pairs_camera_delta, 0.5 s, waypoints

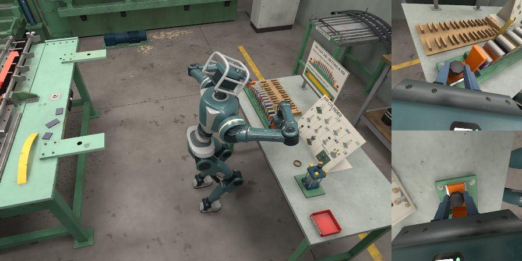R 562 -11 1804, 2 68 73, -96 21 -17, 32. L 440 -404 2164, 80 58 14, -38 68 -62, 32. Base. Camera 2229, -1 -68 -73

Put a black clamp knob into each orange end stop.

R: position x=+0 y=+1 z=+1 grip=-32 | L: position x=+0 y=+1 z=+0 rotation rx=+0.0 ry=-1.4 rz=+0.3 grip=+14 | base forward=+0 left=+0 turn_left=+0.0
